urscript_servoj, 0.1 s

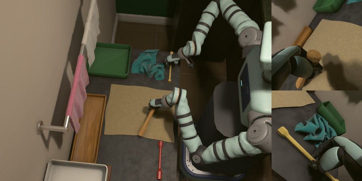R joints 45 78 -71 132 43 -74 107, 397 -266 12, 0 0 -100, 100 -4 0, 4, tips 13 30 104, 19 46 105, 4 47 105. L joints 42 14 -42 107 49 -125 92, 472 32 54, 1 10 -100, -100 7 0, 0, tips 10 -39 102, 15 -43 105, 3 -42 105. Torso joints 282. Base. Camera 531 671 1471, 3 -46 -89, -100 -9 2
servoj([0.7895, 1.3613, -1.2383, 2.2982, 0.7568, -1.2863, 1.8732]) # right
rq_move(242) # right
set_thumb([0.013, 0.030, 0.104]) # right
set_index([0.019, 0.046, 0.105]) # right
set_middle([0.004, 0.047, 0.105]) # right
servoj([0.7350, 0.2498, -0.7257, 1.8606, 0.8595, -2.1831, 1.5986]) # left
rq_move(255) # left
set_thumb([0.010, -0.039, 0.102]) # left
set_index([0.015, -0.043, 0.105]) # left
set_middle([0.003, -0.042, 0.105]) # left
set_torso([0.282])
set_base([0.000, 0.000, 0.0000])

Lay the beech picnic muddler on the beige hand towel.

servoj([0.7920, 1.3634, -1.2368, 2.3014, 0.7606, -1.2883, 1.8736]) # right
rq_move(255) # right
set_thumb([0.016, 0.048, 0.097]) # right
set_index([0.017, 0.035, 0.101]) # right
set_middle([0.004, 0.040, 0.102]) # right
servoj([0.7388, 0.2132, -0.7475, 1.8347, 0.8409, -2.2387, 1.6924]) # left
set_thumb([0.017, -0.052, 0.097]) # left
set_index([0.016, -0.032, 0.100]) # left
set_middle([0.004, -0.038, 0.102]) # left
set_torso([0.281])
set_base([0.000, 0.000, -0.0001])
